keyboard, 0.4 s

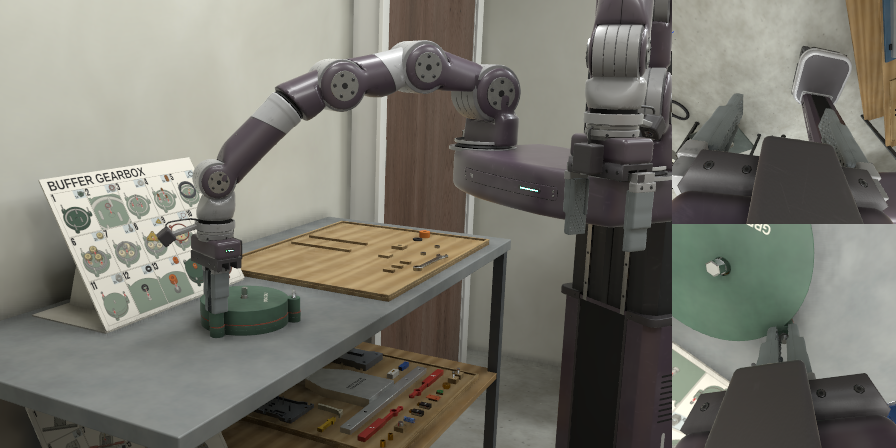R -206 425 1344, 0 100 0, 61 0 -79, 12. L 343 209 983, 0 100 0, -42 0 91, 94. Base. Camera 483, 0 20 98, 100 -1 0

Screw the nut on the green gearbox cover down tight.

R> x5
